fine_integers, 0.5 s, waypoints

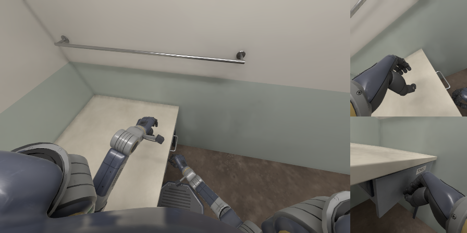R 318 76 696, 16 64 -75, 87 26 42, 0, tips 12 39 123, 21 46 124, 4 49 125, -13 51 122, -27 53 109. L 379 162 991, 18 -8 -98, -98 -3 -17, 43, tips 14 -18 124, 21 -76 125, 4 -77 125, -13 -76 122, -28 -79 109. Base. Head 9 54. Camera 104 10 1526, 58 9 -81, 15 -99 0
31824,7613,69582,-14808,-23099,-9915,0,1214,3865,12302,2135,4625,12422,355,4933,12535,-1264,5095,12157,-2741,5279,10927,37853,16238,99129,-21961,21368,-2845,4326,1449,-1782,12412,2119,-7566,12533,356,-7651,12546,-1272,-7650,12168,-2789,-7880,10936,0,0,0,1493,9485

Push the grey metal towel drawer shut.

31719,8496,69647,-14727,-23113,-9944,0,1269,4151,12217,2308,5145,12527,370,4874,12475,-1264,5119,12157,-2735,5310,10927,37819,16251,99140,-21957,21365,-2852,4360,1472,-1830,12415,2117,-7577,12533,363,-7570,12539,-1267,-7616,12169,-2784,-7900,10935,4,-1,-1,1490,9488
